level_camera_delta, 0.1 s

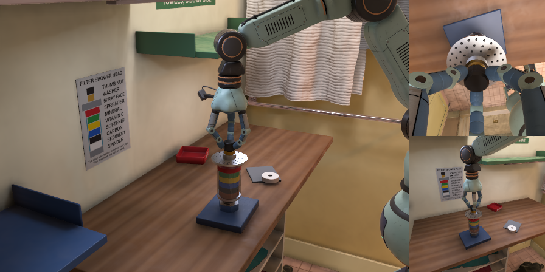R 62 380 1012, 0 100 0, 93 0 36, 26, tips 0 -21 146, 17 10 145, -19 10 146. Base. Camera 599, 0 34 94, 100 1 0

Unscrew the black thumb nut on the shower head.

R501499500500480500484t500515493i483490491m517490490 B500500500
